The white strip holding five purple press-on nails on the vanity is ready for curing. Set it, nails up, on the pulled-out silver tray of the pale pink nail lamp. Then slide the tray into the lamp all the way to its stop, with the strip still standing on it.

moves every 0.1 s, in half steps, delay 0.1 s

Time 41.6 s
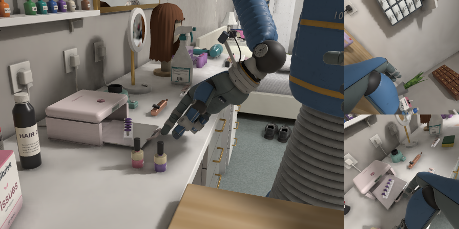C521 R504587456435564458476534591074t527507698i526643700m511570619r481565606e557472536 L582529398403499524524501597153t526517696i537333699m507332700r478331694e700448380

R419496525
R416496527
R423496525
R434496524500500500500
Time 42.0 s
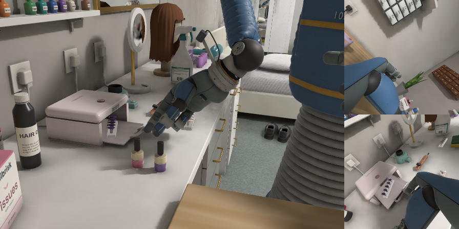C521 R489587460436564459476534591074t527507698i526643700m511570619r481565606e552473541 L583529398403499524524501597153t526517696i537333699m507332700r478331694e700448380

R450496518
R464496514
R478496510i501500499
hold
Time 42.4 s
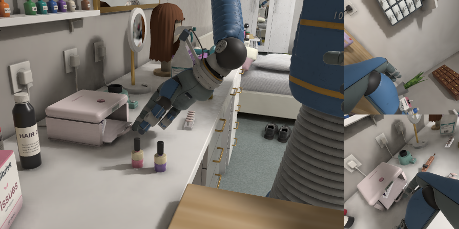C521 R482587462436565459476534591074t527507698i526643700m511570619r481565606e550474543 L583529398403499524524501597153t526517696i537333699m507332700r478331694e700448380

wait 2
R501496502500500500500
Ri500500501
R499496504
R496496505
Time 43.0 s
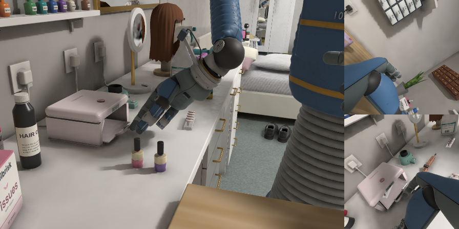C521 R481587462436565459476534591074t527507698i527642700m511570619r481565606e550474544 L583529398403499524524501597153t526517696i537333699m507332700r478331694e700448380

R492496506
R490496505i500501500
R490496505
R490496505
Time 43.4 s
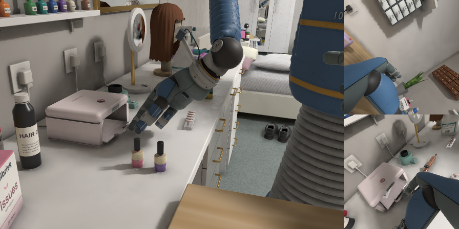C521 R480587462436565459476534591074t527507698i527642700m511570619r481565606e549474544 L583529398403499524524501597153t526517696i537333699m507332700r478331694e700448380

R489496507i500501500
R501496502
hold
hold
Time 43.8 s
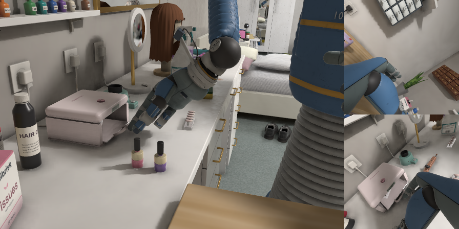C521 R480587462436565459477534591073t527507698i526642700m511570619r481565606e549474544 L583529397403499524524501597153t526517696i537333699m507332700r478331694e700448380

hold
hold
hold
R521488498i501501499
R544482493
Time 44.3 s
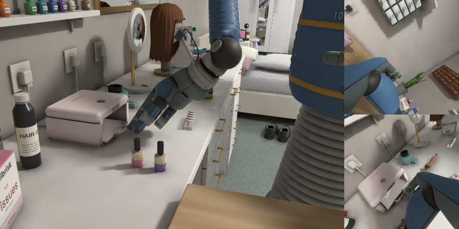C521 R480587462436565459476534591074t527507698i526643700m511570619r481565606e549474544 L583529398403499524524501597153t526517696i537333699m507332700r478331694e700448380

R572474484
R592470478i500500501
R602470473
R602470473
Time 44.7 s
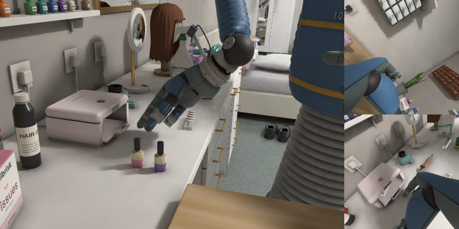C521 R491583459436564458476535591074t527507698i527644700m511570619r481565606e552469541 L583529398403499524524501597153t526517696i537333699m507332700r478331694e700448380

R589476477i500499500
R570482482
R544488493
hold
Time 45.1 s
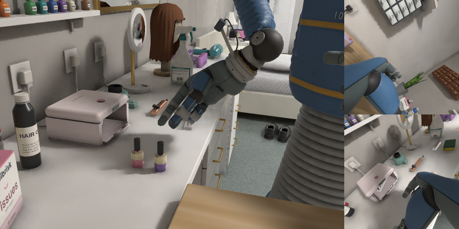C521 R504580456436564459476534591074t527507698i527643700m511570619r481565606e555467538 L583529397403499524524501597153t526517696i537333699m507332700r478331694e700448380

hold
hold
hold
hold
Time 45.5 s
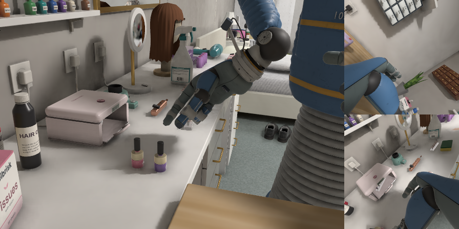C521 R507580455436564459476534591074t527507698i527643700m511570619r481565606e556466537 L582529398403499524524501597153t526517696i537333699m507332700r478331694e700448380

hold
R501496502
hold
hold
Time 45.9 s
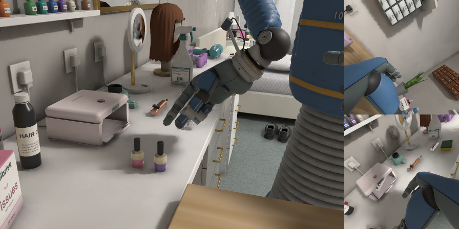C521 R507580455436565459476534591074t527507698i527643700m511570619r481565606e556466537 L583529398403499524524501597153t526517696i537333699m507332700r478331694e700448380

hold
hold
hold
hold
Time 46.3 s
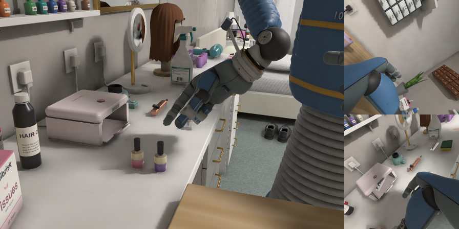C521 R507580455436565459476534591074t527507698i527643700m511570619r481565606e556466537 L583529398403499524524501597153t526517696i537333699m507332700r478331694e700448380

done
